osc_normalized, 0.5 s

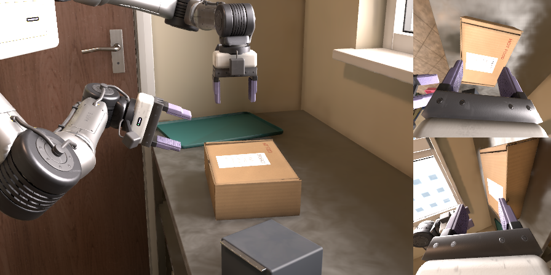R 374 111 173, 87 35 -34, -32 -12 -94, 60. L 454 271 212, 0 0 -100, 93 37 0, 70. Base. Camera 704 -791 466, -27 91 -31, 96 28 -2

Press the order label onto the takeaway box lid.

done
